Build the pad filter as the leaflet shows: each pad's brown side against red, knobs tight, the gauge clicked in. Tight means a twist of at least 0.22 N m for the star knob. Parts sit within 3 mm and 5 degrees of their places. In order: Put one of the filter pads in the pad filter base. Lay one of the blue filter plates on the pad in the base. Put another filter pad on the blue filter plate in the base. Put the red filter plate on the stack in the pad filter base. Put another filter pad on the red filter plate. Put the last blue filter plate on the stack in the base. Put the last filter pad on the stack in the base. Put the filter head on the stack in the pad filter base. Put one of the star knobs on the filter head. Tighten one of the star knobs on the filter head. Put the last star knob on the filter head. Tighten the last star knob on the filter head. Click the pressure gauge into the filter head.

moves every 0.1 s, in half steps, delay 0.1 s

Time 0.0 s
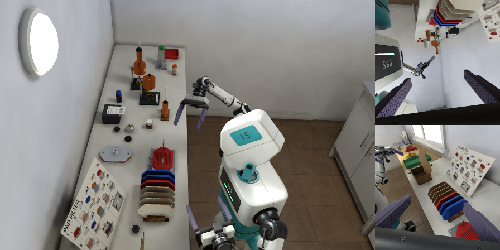C543 R522804570468549419418528550128e604815620 L541802454468507595405505468128e594864375

hold
R500494500 L500494500
R500480500e500482500 L500480500e500480500
R500468500e502464499 L500468500e503466501
R500464500e504460498 L500464500e504462503
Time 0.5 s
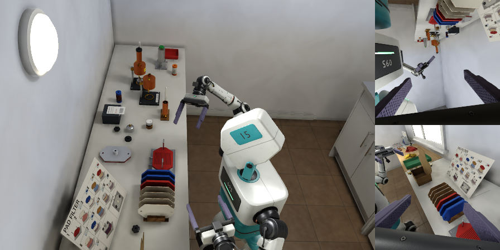C543 R522799570468549419418528549128e604811620 L541798454468507595405505468128e594860375

R500470500e502468499 L500470500e503470501
R500484500 L500484500e500484500
Le500496500
hold
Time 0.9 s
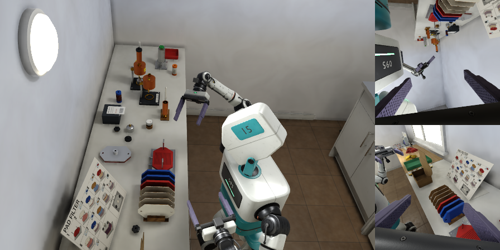C543 R522795570468549419418528550128e604806620 L541794454468507595405505468128e594856375

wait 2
B499500503
B496500509
B493500517
B490500526
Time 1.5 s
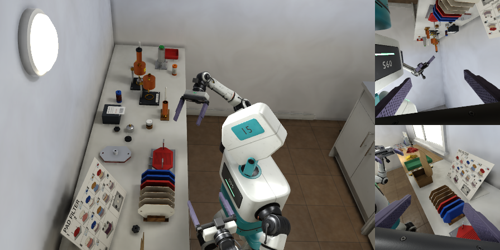C543 R521795568470549419417528548128e602806620 L543794453467507594406505466128e599856376

B487500533
R499500498 B484499540
L502500499 B481499547
B479499553
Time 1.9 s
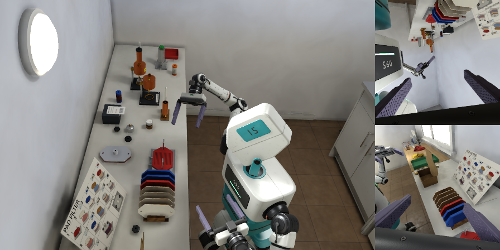C543 R519796559481549415411528537128e593806621 L556794447455507589411505455128e619856378

B477499559
B475498564
B473498569
B471498573
